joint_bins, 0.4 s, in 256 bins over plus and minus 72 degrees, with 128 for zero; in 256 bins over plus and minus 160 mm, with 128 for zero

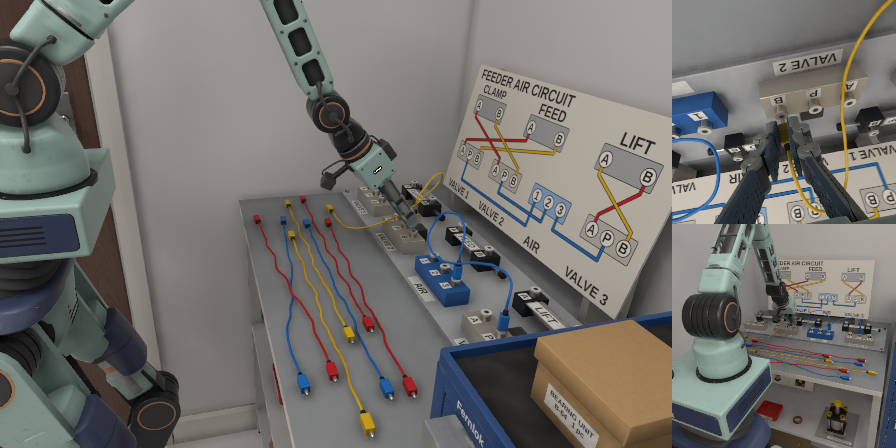R joints -8 44 -1 112 9 -13 -7, 649 68 87, 61 4 -79, -9 100 -2, 12. Torso joints 401. Base. Camera 272 -794 504, 23 87 -43, 97 -25 2

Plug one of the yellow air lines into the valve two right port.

129 134 129 126 127 124 128 0 128 128 128 128
